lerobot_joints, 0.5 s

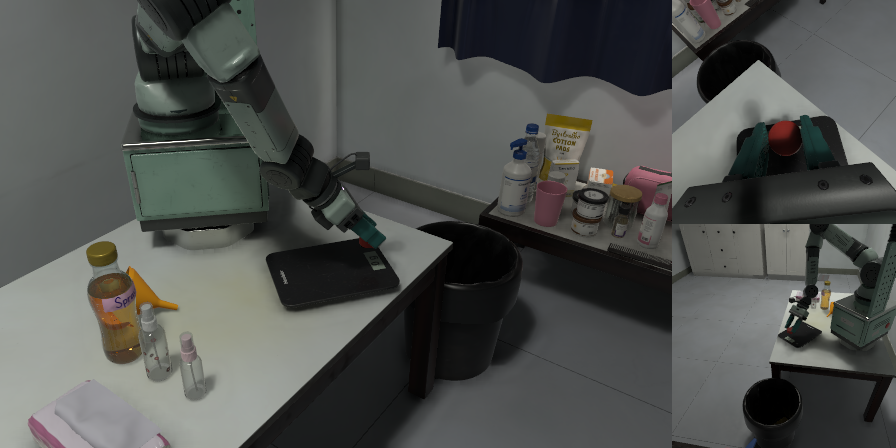R joints -7 60 33 136 -30 -26 133, 215 306 503, -9 67 -74, 99 14 0, 40. Camera 1146 102 1099, -84 13 -52, 15 99 -1
{"j1.pos": -7.1, "j2.pos": 59.5, "j3.pos": 32.9, "j4.pos": 136.4, "j5.pos": -29.9, "j6.pos": -26.3, "j7.pos": 132.7, "grip.pos": 42}

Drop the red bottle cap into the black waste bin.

{"j1.pos": -8.6, "j2.pos": 58.6, "j3.pos": 33.6, "j4.pos": 136.3, "j5.pos": -27.9, "j6.pos": -26.5, "j7.pos": 133.3, "grip.pos": 32}
